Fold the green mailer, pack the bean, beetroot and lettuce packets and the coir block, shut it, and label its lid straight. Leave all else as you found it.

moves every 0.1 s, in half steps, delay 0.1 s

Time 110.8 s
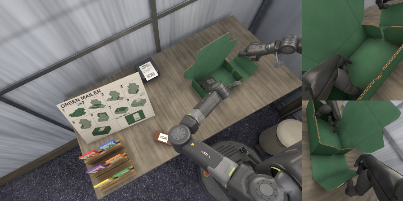C566 R615733410493597523405487527028t519518606i516578608m506543574r490540566l479539560e707668357 L560746371505600502524501403062t514506624i514402626m506456571r490459563l478460557e510691287

R560530537t498499500 Lt501491501i501507501m500500497r500499498l500500498
R546528527t496498501 Lt500492501i500506501r500500497
Rt496498501 Lt501493501i501504501m500500497r500500497l501499498
Lt501495501i501503501m500500499r500500498
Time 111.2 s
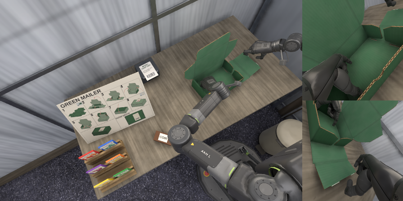C566 R625738416492597523405486527028t518517607i516578608m506543574r490540566l479539560e710670355 L560746371505600502524501403062t514506624i514403625m506456569r490459561l478460555e510691287

Li501502501r499500500
Lt501496501m500500501r500500501l500501501
Li501501500m500500502r500500502l500501502
Lt501497501m500500503r500500502
R499500503 Lr500500502l500500502
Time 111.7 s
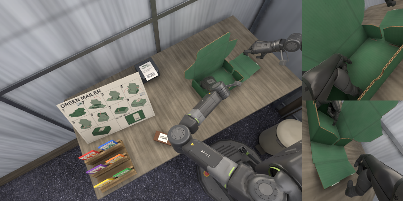C566 R625737416492597523405486527029t516516607i516578608m506543574r490540566l479539560e710670355 L560746371505600502524501403062t514506624i514403626m506456569r490459562l479460556e510691287

Li501500500m500500502
Lr500500501
Lm500500501r500500501
Lm500500501l501500501
Lt501498500
R500522500 Lm500500501r500500501
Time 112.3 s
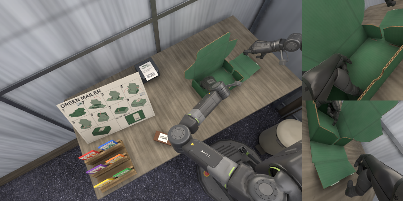C566 R625738416492597523405486527029t516516607i516578608m506543574r490540566l479539560e710670355 L560746371505600502524501403062t514506624i514402625m506456572r490459564l479460558e510691287

R503564501e487522504
R499576498
R492548496
R481518487502494499500
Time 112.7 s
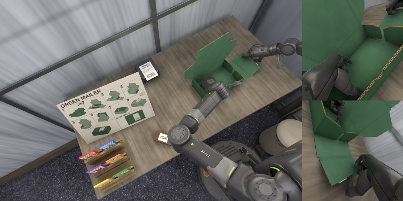C566 R625749416492597523405486527029t516516607i516578608m506543574r490540566l479539560e707675356 L560746371505600502524501403062t514507624i514402625m506456573r490459565l479460559e510691287

R472504478502482499500
R469486474500480500500
R467464475497488499500t501501499
R474444483497492499500
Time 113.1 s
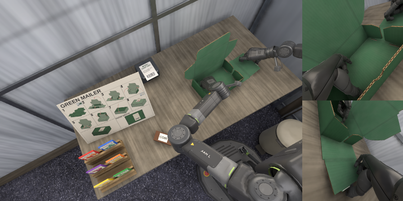C566 R621749413490597522403486518030t516516607i516578607m506543574r490540566l479539560e706676356 L560746371505600502524501403062t514507624i514402625m506456573r490459565l479460559e510691287

R472438479496490501500
R473442475492486502500t501500500
R474444471490480503500t501500500
R473450467486474502500e490488507
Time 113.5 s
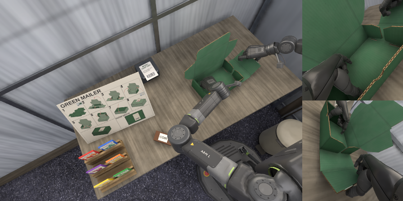C566 R616738409488597519402486511029t515516607i516578608m506543574r490540566l479539560e706672357 L560746371505600502524501403062t514507624i515402625m506456573r490459565l479460559e510691287

R469454464486470502500
R464456461486470502500t502500500
R466464458485470500500
R463466457485470499500
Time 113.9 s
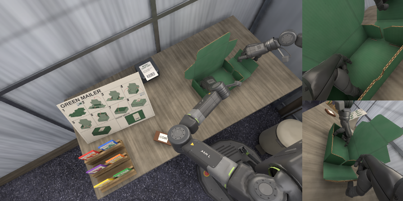C566 R609728401484598507402484493029t515516607i516578608m506543574r490540566l479539560e703671359 L560746371505600502524501403062t514507624i514402625m506456573r490459565l479460559e510691287

R459470458485472499500
R455474458489478499500
R451482459493484498500
R447488460496492499500e468494512
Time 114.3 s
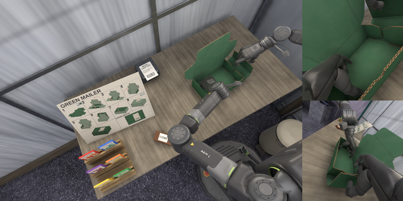C566 R601722392484599494405483475029t517516607i516578608m506543574r490540566l479539560e695671362 L560746371505600502524501403062t514507624i514402625m506456573r490459565l479460559e510691287

R444496463498496501500t500501499e466492513
R445500465
R449504466
R452508469500500500500
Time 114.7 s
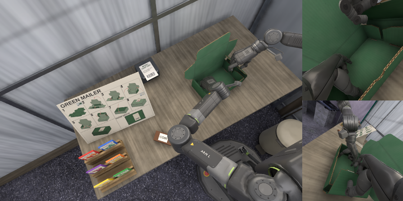C566 R589721383485598491406483471029t517517607i516578608m506543574r490540566l479539560e687670365 L560746371505600502524501403062t514507624i515402625m506456573r490459565l479460559e510691287

R458518474498498501500t500499500
R471520480
R486512490
hold
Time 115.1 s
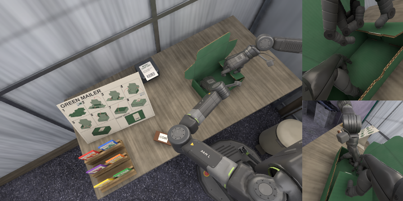C566 R582724378485598490406483470029t516516607i516578608m506543574r490540566l479539560e682672366 L560746371505600502524501403062t514507624i515402625m506456573r490459565l479460559e510691287

hold
Rt500499500
R500492500
R500456500
R498416501e504460505
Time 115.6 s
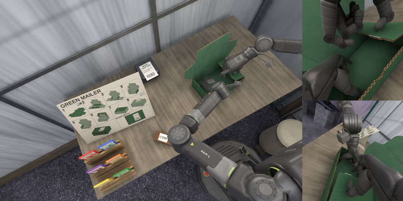C566 R582723378485598490406482470030t516516607i516578608m506543574r490540566l479539560e682671366 L560746371505600502524501403062t514507624i515402625m506456573r490459565l479460559e510691287

R501398502e506448506
R508404506501498502500e508454504
R529428520499496504500
R550454537498494507500t500501500
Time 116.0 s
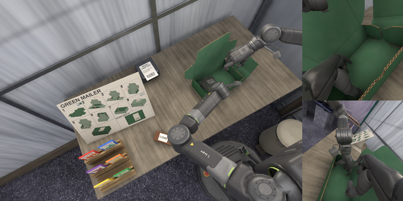C566 R582706379484598491406482469030t516516607i516578608m506543574r490540566l479539560e684663367 L560746371505600502524501403062t514507624i515402625m506456573r490459565l479460559e510691287

R571484551497492509500
R584496559497490511500
R589502562497488511500e536512487
R587504562497488511500
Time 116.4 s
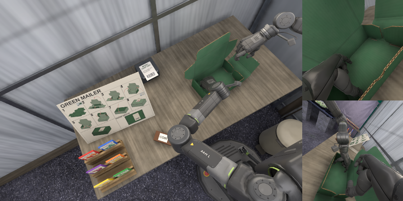C566 R598700390477597488410474464029t516516607i516578608m506543574r490540566l479539560e693665364 L560746371505600502524501403062t514507624i515402625m506456573r490459565l479460559e510691287

R585504561497488511500
R581504558497490511500
R551502534498494507500
R516500512
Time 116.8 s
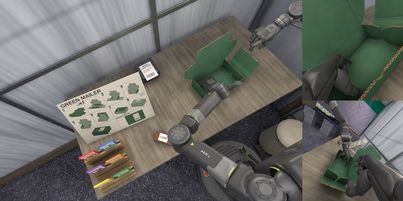C566 R614701401470594484416466458029t516516607i516578608m506543574r490540566l479539560e695667363 L560746371505600502524501403062t514507624i515402625m506456573r490459565l479460559e510691287

R498498501
hold
hold
Rt500499501i500501502m500500501
